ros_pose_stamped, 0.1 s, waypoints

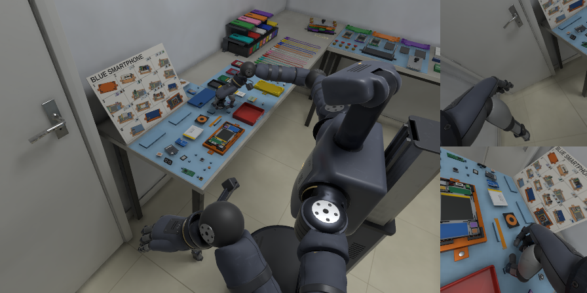R 537 -365 34, -2 2 -100, 83 56 -1, 9, tips 17 30 106, 18 64 108, 7 44 74, -10 40 66, -21 39 59. L 364 405 219, 0 0 -100, -100 0 0, 96, tips 15 12 123, 21 -106 124, 4 -106 125, -13 -107 122, -28 -104 102. Base. Camera 203 635 800, 23 -68 -69, -93 -37 7
right_pose: {position: {x: 0.5365, y: -0.3652, z: 0.0343}, orientation: {x: -0.468, y: -0.884, z: -0.003, w: 0.011}}
right_gripper: {position: 0.0091}
right_thumb: {thumb_x: 0.0170, thumb_y: 0.0298, thumb_z: 0.1060}
right_index: {index_x: 0.0176, index_y: 0.0640, index_z: 0.1077}
right_middle: {middle_x: 0.0066, middle_y: 0.0437, middle_z: 0.0737}
right_ring: {ring_x: -0.0095, ring_y: 0.0401, ring_z: 0.0660}
right_little: {little_x: -0.0210, little_y: 0.0394, little_z: 0.0594}
left_pose: {position: {x: 0.3640, y: 0.4049, z: 0.2187}, orientation: {x: 0.707, y: -0.707, z: 0.000, w: 0.000}}
left_gripper: {position: 0.0960}
left_thumb: {thumb_x: 0.0151, thumb_y: 0.0120, thumb_z: 0.1231}
left_index: {index_x: 0.0211, index_y: -0.1057, index_z: 0.1242}
left_middle: {middle_x: 0.0040, middle_y: -0.1062, middle_z: 0.1253}
left_ring: {ring_x: -0.0125, ring_y: -0.1069, ring_z: 0.1215}
left_little: {little_x: -0.0281, little_y: -0.1044, little_z: 0.1022}
base: {forward: 0.0000, left: 0.0000, turn_left: 0.000}

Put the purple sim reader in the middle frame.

right_pose: {position: {x: 0.5459, y: -0.4478, z: 0.0312}, orientation: {x: -0.584, y: -0.812, z: -0.002, w: 0.003}}
right_gripper: {position: 0.0092}
right_thumb: {thumb_x: 0.0170, thumb_y: 0.0296, thumb_z: 0.1060}
right_index: {index_x: 0.0175, index_y: 0.0641, index_z: 0.1076}
right_middle: {middle_x: 0.0066, middle_y: 0.0439, middle_z: 0.0722}
right_ring: {ring_x: -0.0096, ring_y: 0.0398, ring_z: 0.0657}
right_little: {little_x: -0.0208, little_y: 0.0394, little_z: 0.0594}
left_pose: {position: {x: 0.3648, y: 0.4054, z: 0.2188}, orientation: {x: 0.707, y: -0.707, z: 0.000, w: 0.000}}
